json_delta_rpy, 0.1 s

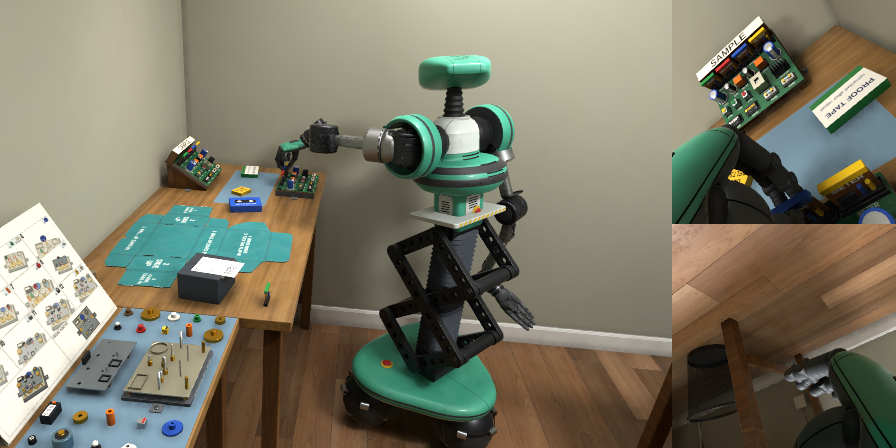R -200 -287 452, -95 32 -1, -20 -63 -75, 96, tips 15 -12 123, 21 106 124, 4 106 125, -13 107 122, -28 104 102. L 692 194 876, 12 15 -98, -66 -73 -19, 3, tips 15 -35 124, 24 -53 126, 7 -54 125, -10 -43 56, -22 -42 51. Base. Camera -940 1420 1546, 67 -63 -41, -66 -75 7

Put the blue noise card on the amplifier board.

{"left": {"grip": 0.00, "thumb": {"thumb_x": -0.2, "thumb_y": 3.5, "thumb_z": 1.0}, "index": {"index_x": 0.9, "index_y": -1.2, "index_z": 0.2}, "middle": {"middle_x": -0.2, "middle_y": -1.2, "middle_z": 1.0}}}
